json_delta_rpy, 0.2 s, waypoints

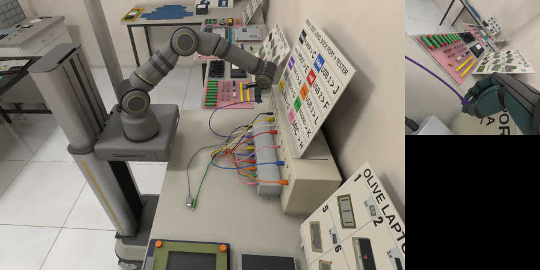R 531 216 151, 4 0 -100, 1 100 0, 7, tips 11 28 105, 19 48 105, 4 47 105. Base. Camera 389 -711 776, -9 74 -67, 100 8 -5

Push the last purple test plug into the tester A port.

{"arm": {"position": {"x": 24.2, "y": 4.6, "z": -13.4}, "rotation": {"roll": 0.3, "pitch": -0.3, "yaw": 0.4}, "grip": 0.00, "thumb": {"thumb_x": 2.6, "thumb_y": 24.9, "thumb_z": -10.0}, "index": {"index_x": -1.8, "index_y": -10.9, "index_z": -4.6}, "middle": {"middle_x": 0.7, "middle_y": -11.1, "middle_z": -5.0}}, "base": {"forward": 0.0, "left": 0.6, "turn_left": 0.0}}
